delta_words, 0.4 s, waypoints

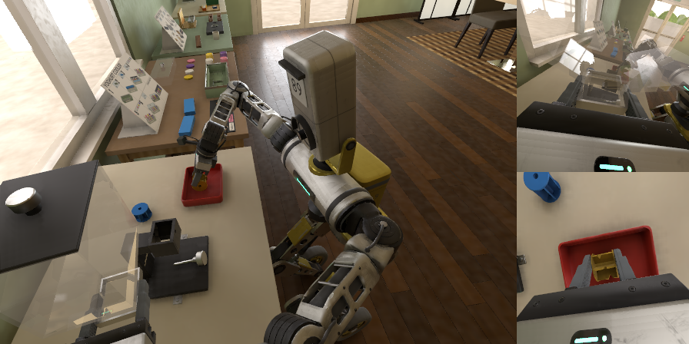R -270 645 682, -47 88 -6, -13 0 99, 40. L -267 449 189, -29 17 94, 95 0 30, 66. Base. Camera 700, -4 68 73, 100 7 0

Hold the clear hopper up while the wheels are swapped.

R down 3 tipaway 0 open 35 L up 1 tipaway 0 close 10 B500500500
